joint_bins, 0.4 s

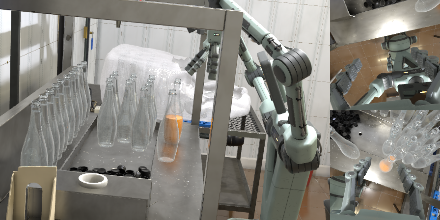R joints 155 71 -98 108 -70 102 -147, 438 -328 1153, 58 10 -81, 16 -99 -1, 70. L joints 162 28 -115 79 -31 115 -130, 384 138 1215, 0 0 -100, 0 -100 0, 116. Torso joints 241. Camera 492 1729 1494, 2 -97 -25, -99 -4 9

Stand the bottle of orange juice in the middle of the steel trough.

115 144 139 133 116 121 114 153 128 128 128 129 128 128 128 255 129
